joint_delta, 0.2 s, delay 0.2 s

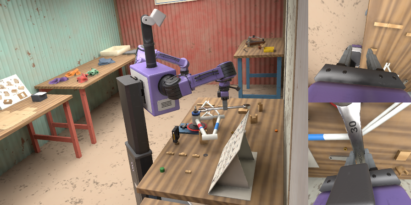R joints 102 18 61 88 -54 -78 -63, 512 -50 150, -1 0 -100, 53 85 0, 31. L joints 136 66 23 102 -55 -77 -96, 471 419 171, 0 0 -100, 65 -76 0, 44. Torso joints 828. Base. Camera -534 -1578 933, 32 88 -35, 92 -38 -13

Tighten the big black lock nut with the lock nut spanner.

R520514494560485521527490 L501501499501499500501500
